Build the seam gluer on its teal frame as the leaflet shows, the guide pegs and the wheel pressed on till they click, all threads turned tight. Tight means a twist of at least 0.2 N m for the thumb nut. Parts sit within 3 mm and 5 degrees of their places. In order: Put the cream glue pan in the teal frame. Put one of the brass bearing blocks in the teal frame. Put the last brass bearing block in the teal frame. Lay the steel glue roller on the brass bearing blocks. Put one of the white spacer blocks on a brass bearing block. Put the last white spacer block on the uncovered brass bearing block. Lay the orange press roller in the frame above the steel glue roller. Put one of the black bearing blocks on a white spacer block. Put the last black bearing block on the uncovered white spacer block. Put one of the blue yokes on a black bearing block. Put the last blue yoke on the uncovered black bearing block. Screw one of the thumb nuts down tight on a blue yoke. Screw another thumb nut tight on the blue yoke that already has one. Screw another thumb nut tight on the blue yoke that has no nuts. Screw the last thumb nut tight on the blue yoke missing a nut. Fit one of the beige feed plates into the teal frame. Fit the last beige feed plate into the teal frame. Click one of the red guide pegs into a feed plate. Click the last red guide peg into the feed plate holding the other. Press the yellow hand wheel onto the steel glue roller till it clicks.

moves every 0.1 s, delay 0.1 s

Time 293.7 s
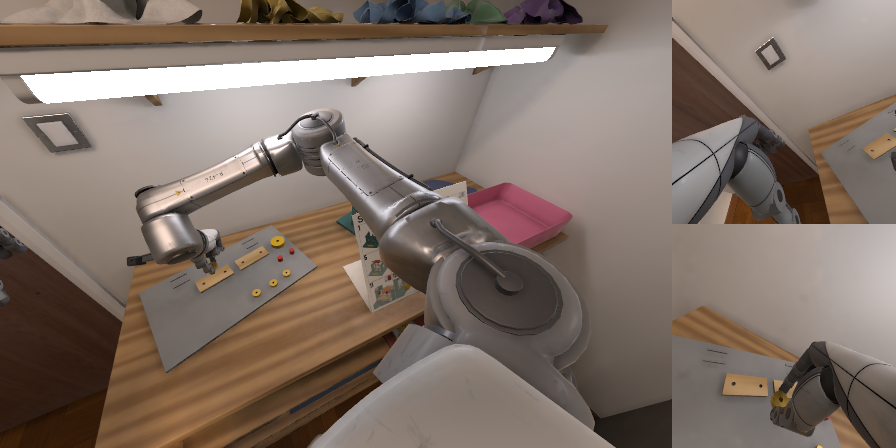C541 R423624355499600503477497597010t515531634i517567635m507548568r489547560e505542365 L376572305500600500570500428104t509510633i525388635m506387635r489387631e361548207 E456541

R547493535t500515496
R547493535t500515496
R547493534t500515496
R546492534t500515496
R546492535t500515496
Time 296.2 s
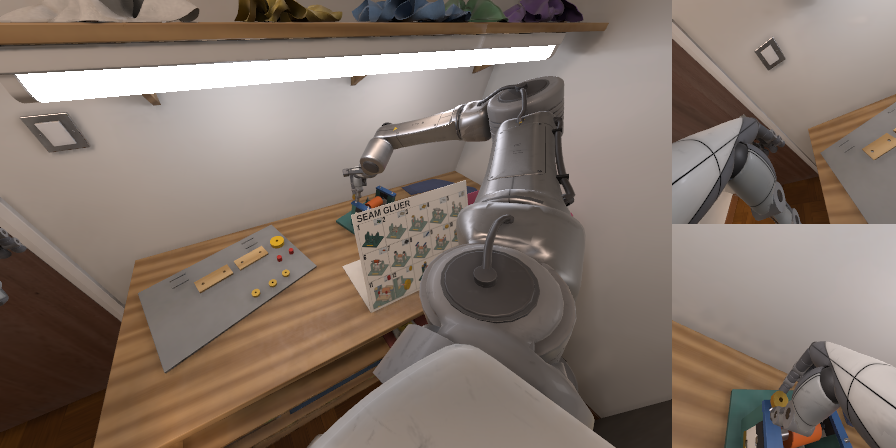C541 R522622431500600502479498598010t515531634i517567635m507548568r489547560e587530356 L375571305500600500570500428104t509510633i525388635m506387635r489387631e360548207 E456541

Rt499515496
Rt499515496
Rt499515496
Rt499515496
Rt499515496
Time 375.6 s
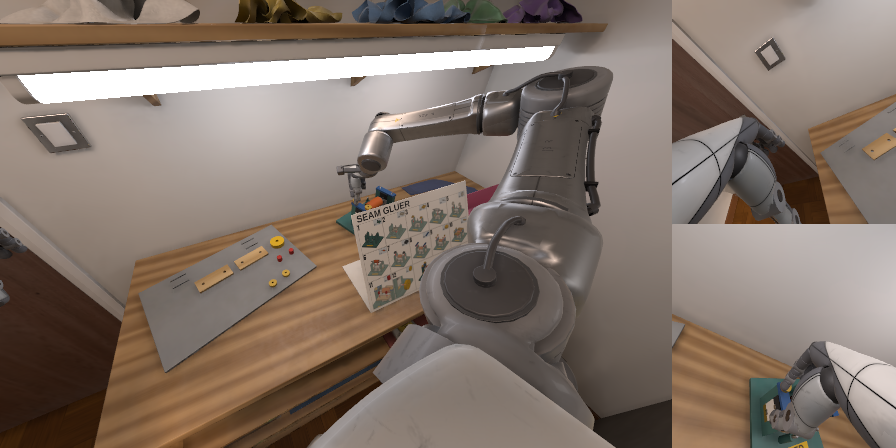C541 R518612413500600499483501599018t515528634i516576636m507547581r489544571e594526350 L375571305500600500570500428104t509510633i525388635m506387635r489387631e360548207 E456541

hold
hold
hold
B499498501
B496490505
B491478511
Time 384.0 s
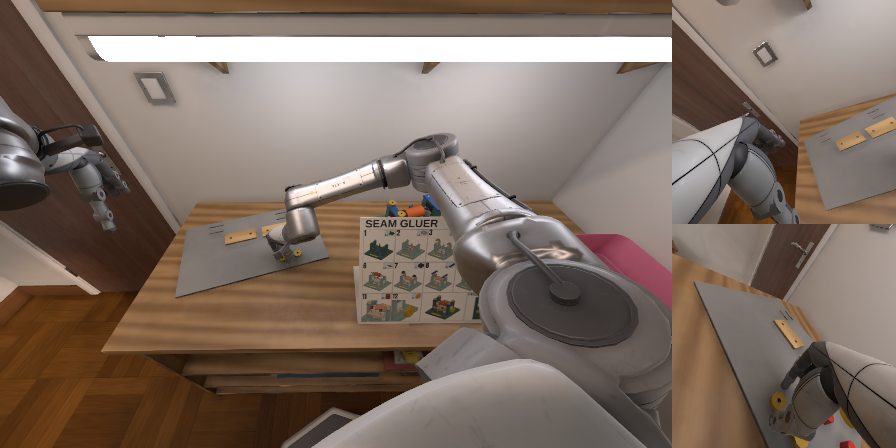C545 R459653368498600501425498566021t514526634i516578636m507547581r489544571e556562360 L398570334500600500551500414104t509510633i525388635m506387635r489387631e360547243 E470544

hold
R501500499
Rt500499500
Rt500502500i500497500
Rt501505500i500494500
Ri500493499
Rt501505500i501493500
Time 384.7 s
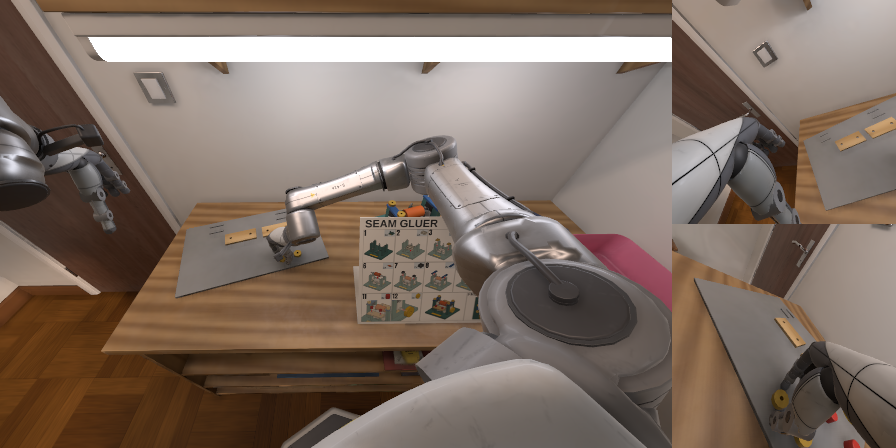C545 R459654368498600501425498566019t515526634i516576636m507547581r489544571e556563360 L398570334500600500551500414104t509510633i525388635m506387635r489387631e360547243 E470544

Rt501505500i501494500
Rt501505500i500495500
Rt501506500i500493500
Rt501504499i500496499
Rt501510497i501491497m500500498r500500499
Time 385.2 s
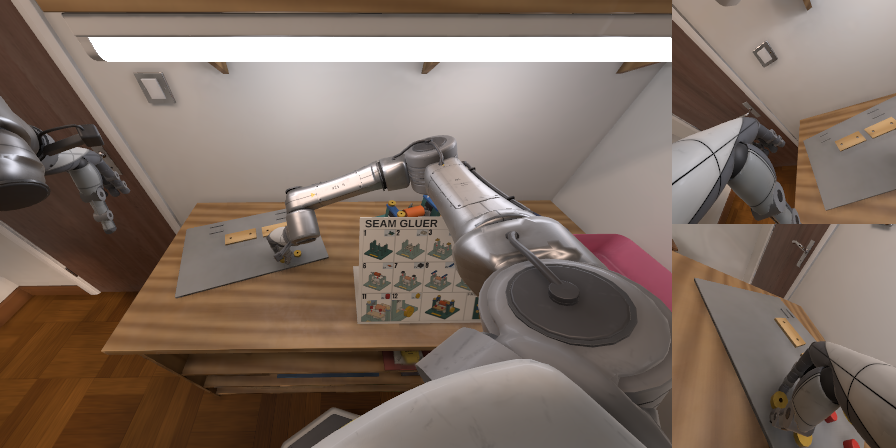C545 R459654368498600501425498566012t515529635i516567637m507547581r489544571e556563360 L398570334500600500551500414104t509510633i525388635m506387635r489387631e360547243 E470544

Rt501515496i502486495m500500496r500500497
Rt502518495i503486495
Rt501517495i502486495m500500497r500500497
R500500499501500501500t501517496m500500497r500500497
Rt502517496m500500497r500500497
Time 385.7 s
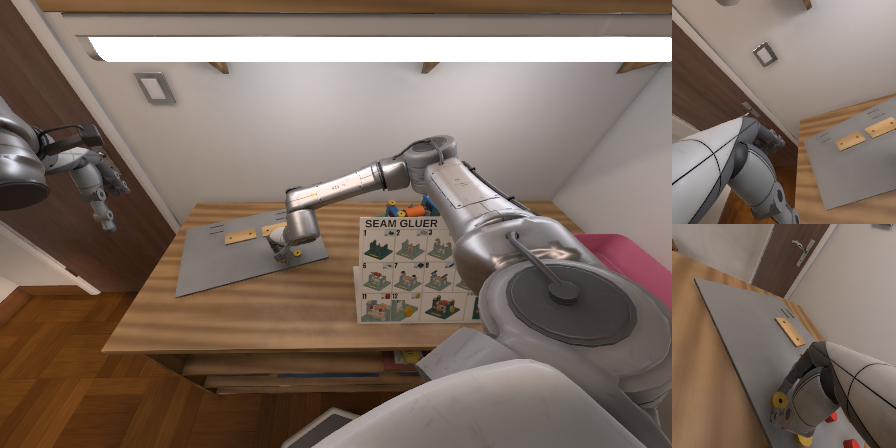C545 R459654368498600501425498566010t515530634i517565635m507548576r489544567e556563360 L398570334500600500551500414104t509510633i525388635m506387635r489387631e360547243 E470544

Rt501517496m500500497r500501497
Rt501517496m500500497r500501497
Rt501517496m500500497r500501497
R500499499t501517496m500500497r500501497
R500492499t501517495m500500497
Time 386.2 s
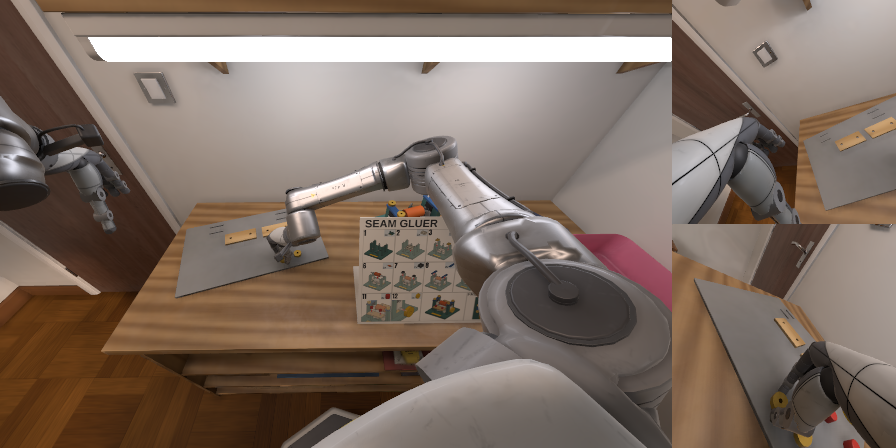C545 R459654368498600501425498566010t515530635i517565635m507548572r489545562e556564360 L398570334500600500551500414104t509510633i525388635m506387635r489387631e360547243 E470544

R500482500t501517495m500500497r500501498
R502467502t501517495m500501498r500501499
R506456506500501500500t501516495
R512452513500503500500t501516495
R517454522500505500500t501516495
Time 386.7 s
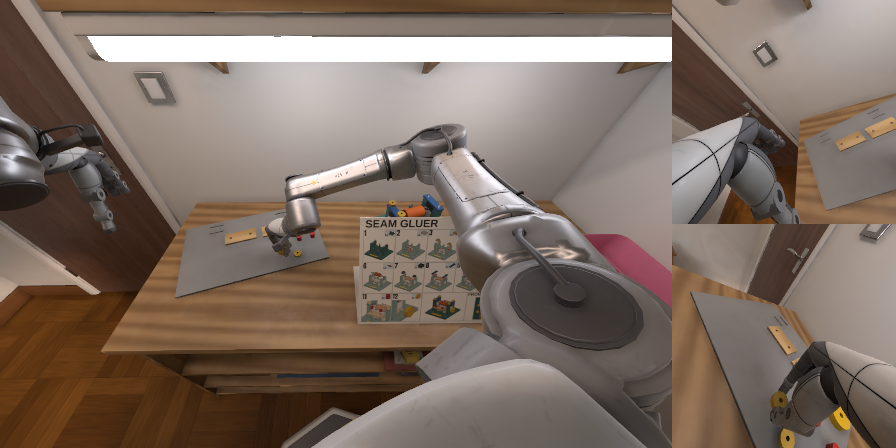C545 R460640370497600502425497567010t515531634i517566635m507549568r489546560e561552361 L398570334500600500550500414104t509510633i525388635m506387635r489387631e360547243 E470544

R523463531500507500500t501516496
R528473538499508499500t501516496
R532483542499509499500t501516496
R533489544500509500500t501516496
R534493544501509500500t501516495
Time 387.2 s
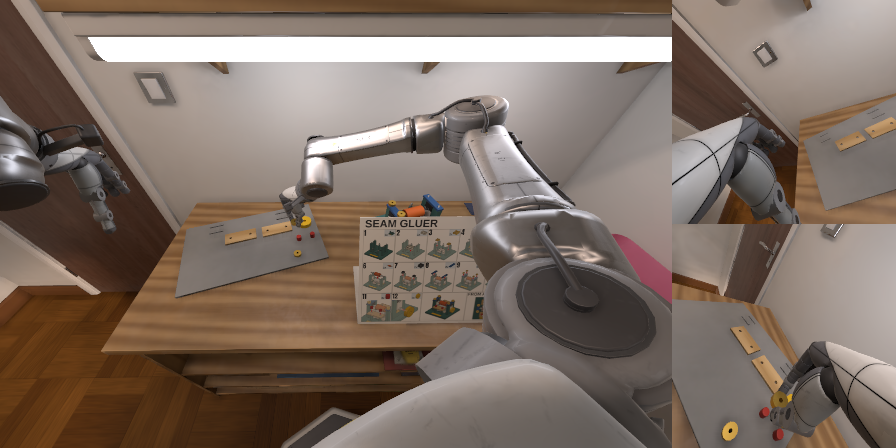C545 R472626386498600501434498575010t515531634i517566635m507549568r489546560e571544359 L398570334500600500551500414104t509510633i525388635m506387635r489387631e360547243 E470544

R534493544501509500500t501516495
R534493544500510500500t500516495
R534493543500510500500t500516496
R536493541501510500500t500516496e509499497
R539493539501510500500t500516496e510497496
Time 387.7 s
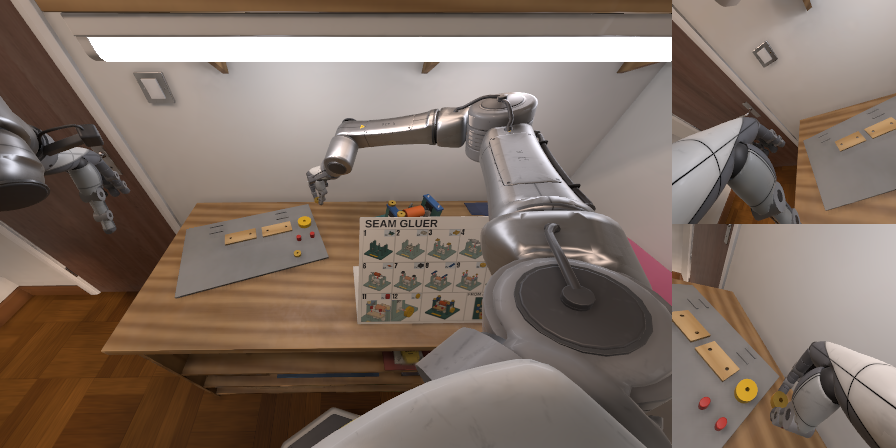C545 R491622412499600501449498586010t515531634i517566635m507549568r489546560e581542356 L398570334500600500551500414104t509510633i525388635m506387635r489387631e359546243 E470544

R542492535501511500500t500516495
R545491530501512500500t500516495
R549491523500512500500t500516495
R552491516500513500500t500516496
R554491508501513500500t500516496
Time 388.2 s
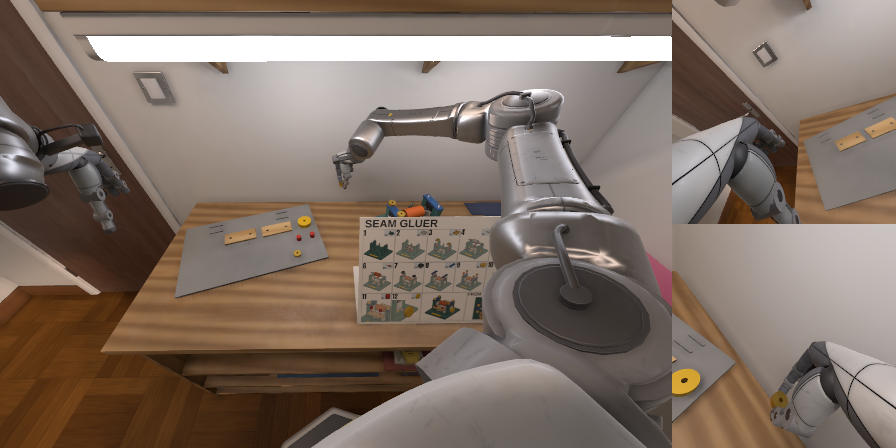C545 R512619427499600502465498594010t515531634i517566635m507549568r489546560e588540353 L398570334500600500551500414104t509510633i525388635m506387635r489387631e359546243 E470544

R555491501501512500500t500516496
R555491494500512499500t500516495
R554492488500512499500t500516495
R552492482500511499500t500516495
R551492478500510500500t500516496
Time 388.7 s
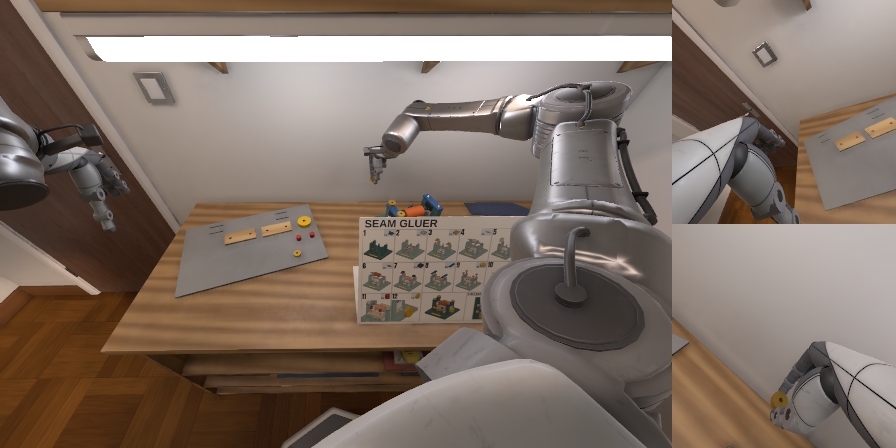C545 R543615427499600503489497599010t515531634i517566635m507549568r489546560e607533341 L398570334500600500551500414104t509510633i525388635m506387635r489387631e359547243 E470544

R550492475500510500500t500516496
R550493473499510500500t500516496
R549493473499510499500t500516495
R549493473499510499500t500516495
R549493473500510500500t500516495
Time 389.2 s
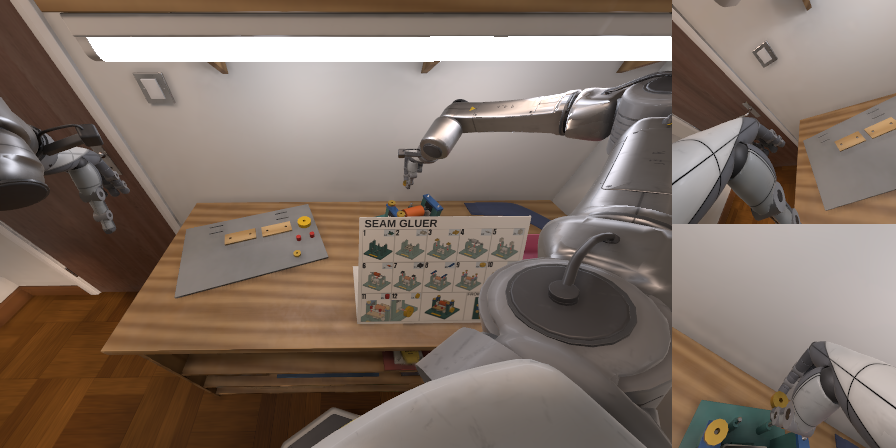C545 R567612416500600503506497600010t515531634i517566635m507549568r489546560e619527328 L398570334500600500551500414104t509510633i525388635m506387635r489387631e359547243 E470544

R548495474500510500500t499516496
R542508478499508500500t499516496
R532520483499506500500t499516496
R518524490499504499500t499516495
R506521495t499516495
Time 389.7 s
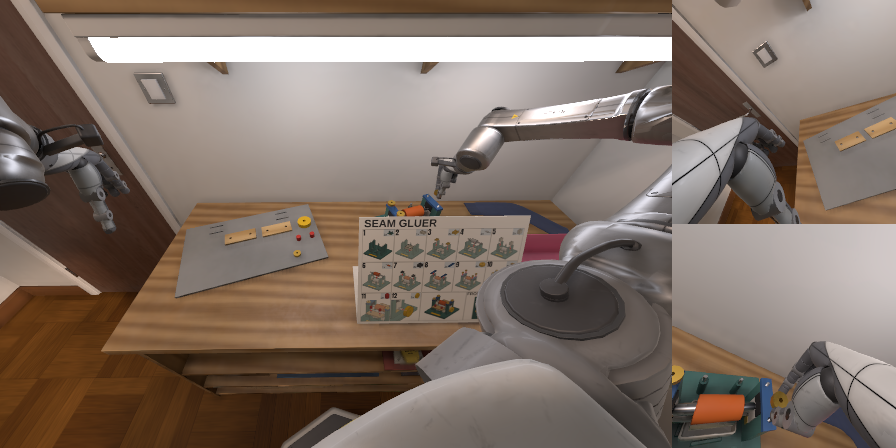C545 R590616404500600503522497598010t515531634i517566635m507549568r489546560e627522315 L397570335500600500551500414104t509510633i525388635m506387635r489387631e359547244 E470544

R500511498t499516495i503485495
Rt499516496
R500498498t499516496
Rt499516496
Rt499516495
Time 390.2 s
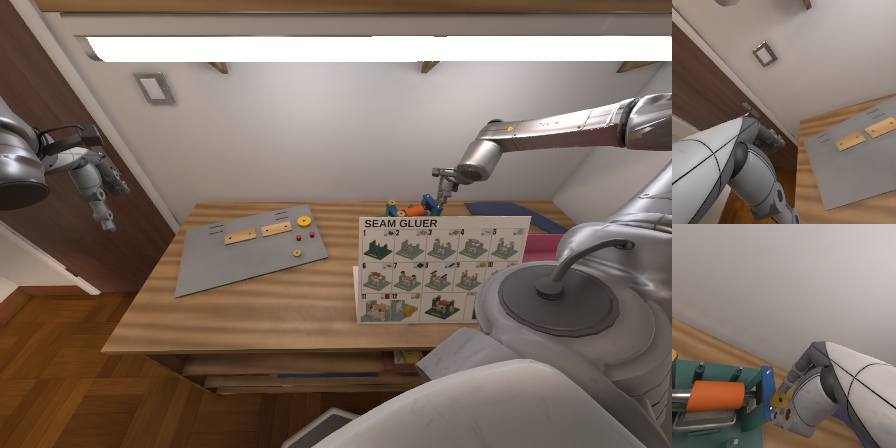C545 R591620404501600502522498597010t515531634i518566636m507549568r489546560e627523316 L398570334500600500551500414104t509510633i525388635m506387635r489387631e359547243 E470544

Rt499516495
Rt499516495
Rt499516496
Rt499516496
Rt499516496
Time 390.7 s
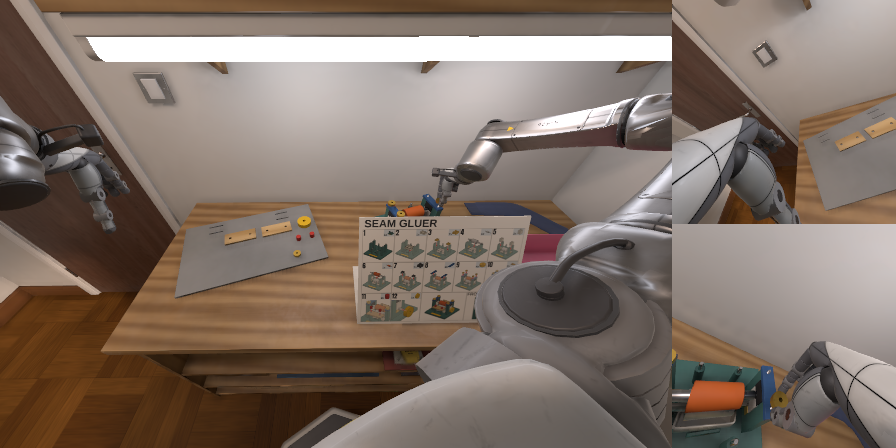C545 R591620404501600502522498597010t515531634i518566636m507549568r489546560e627523316 L398570335500600500551500414104t509510633i525388635m506387635r489387631e359547243 E470544

R499498498t499516495
Rt499516495
Rt499516495
R499498499t499516496
Rt499516496
